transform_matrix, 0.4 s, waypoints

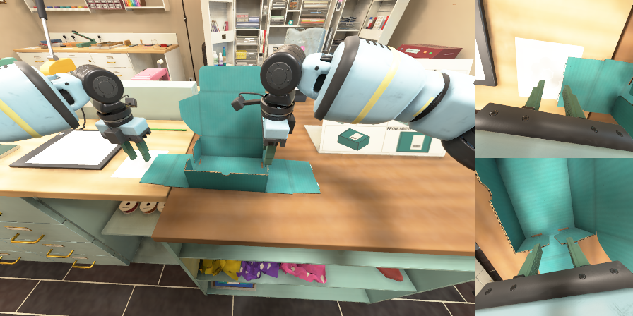R 557 -82 942, 8 0 -100, 100 -6 8, 49. L 588 298 903, 0 -1 -100, -15 -99 1, 36. Base. Head 0 42. Camera 225 0 1221, 74 0 -67, 0 -100 0
right matrix: 0.061 0.995 0.076 0.557 0.998 -0.061 0.003 -0.082 0.007 0.076 -0.997 0.942; gripper: 0.049
left matrix: 0.989 -0.148 -0.002 0.588 -0.148 -0.989 -0.009 0.298 0.000 0.009 -1.000 0.903; gripper: 0.036
base: 0.000 0.000 0.000
head: 0.000 0.734

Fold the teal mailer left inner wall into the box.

right matrix: 0.061 0.997 0.054 0.558 0.998 -0.061 -0.001 -0.083 0.002 0.054 -0.999 0.928; gripper: 0.050
left matrix: 0.989 -0.148 -0.002 0.590 -0.148 -0.989 -0.009 0.299 0.000 0.009 -1.000 0.874; gripper: 0.000
head: 0.002 0.734
